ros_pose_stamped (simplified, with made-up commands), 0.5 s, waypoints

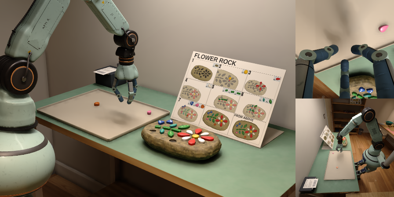R 439 -60 101, 0 0 -100, 54 -84 0, 29, tips 0 -23 147, 19 12 147, -19 11 147. Base. Camera -817 -1281 753, 70 62 -35, 66 -75 0
pose: {position: {x: 0.4389, y: -0.0600, z: 0.1010}, orientation: {x: 0.960, y: 0.279, z: -0.002, w: 0.001}}
gripper: {position: 0.0294}
thumb: {thumb_x: 0.0000, thumb_y: -0.0231, thumb_z: 0.1471}
index: {index_x: 0.0192, index_y: 0.0117, index_z: 0.1471}
middle: {middle_x: -0.0194, middle_y: 0.0114, middle_z: 0.1466}
base: {forward: 0.0000, left: 0.0000, turn_left: 0.000}

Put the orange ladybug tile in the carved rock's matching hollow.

pose: {position: {x: 0.4699, y: 0.1394, z: 0.0696}, orientation: {x: 0.993, y: 0.122, z: -0.001, w: -0.001}}
index: {index_x: 0.0192, index_y: 0.0118, index_z: 0.1471}
middle: {middle_x: -0.0194, middle_y: 0.0113, middle_z: 0.1467}
base: {forward: 0.0000, left: -0.0002, turn_left: 0.000}
